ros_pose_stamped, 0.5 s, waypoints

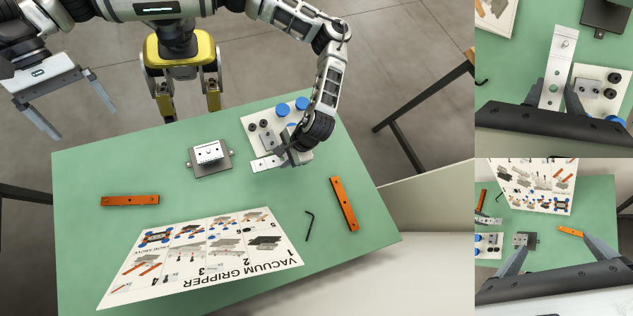R 429 -155 348, 52 24 -82, 42 -91 0, 110. L 486 318 96, 4 -22 -98, -99 -15 -1, 40. Base. Camera 690 119 762, -32 8 -94, 13 99 4
right_pose: {position: {x: 0.4292, y: -0.1547, z: 0.3481}, orientation: {x: -0.932, y: -0.203, z: -0.294, w: 0.065}}
right_gripper: {position: 0.1100}
left_pose: {position: {x: 0.4858, y: 0.3177, z: 0.0960}, orientation: {x: 0.753, y: -0.648, z: 0.087, w: 0.070}}
left_gripper: {position: 0.0398}
base: {forward: 0.0000, left: 0.0000, turn_left: 0.000}

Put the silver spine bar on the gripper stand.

right_pose: {position: {x: 0.4289, y: -0.1550, z: 0.3483}, orientation: {x: -0.932, y: -0.203, z: -0.294, w: 0.066}}
left_pose: {position: {x: 0.4381, y: 0.1256, z: 0.1384}, orientation: {x: 0.757, y: -0.644, z: 0.089, w: 0.072}}
left_gripper: {position: 0.0296}
